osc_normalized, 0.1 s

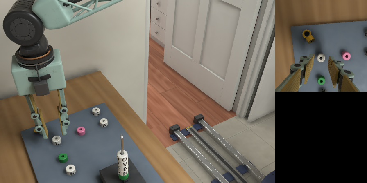R 995 -449 916, 0 0 -100, -97 22 0, 41. Base. Camera 1092 203 1526, -40 -68 -61, -86 51 0

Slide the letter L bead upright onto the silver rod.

[0.001, -0.001, -0.056, 0.000, 0.000, 0.000, 0.53, 0.000, 0.000, 0.000]
